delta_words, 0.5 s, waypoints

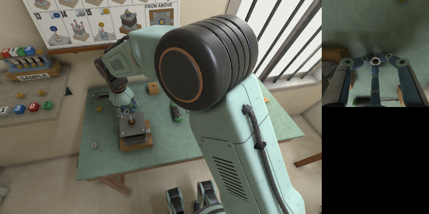R -154 550 376, 1 100 0, 33 0 94, 22, tips 0 -19 147, 17 10 146, -16 9 147. Base. Camera 570, 0 81 59, 100 0 0

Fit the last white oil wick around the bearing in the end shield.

R right 26 up 142 near 58 tipaway 0 close 15t500502500i497498499m503498499 B500500500
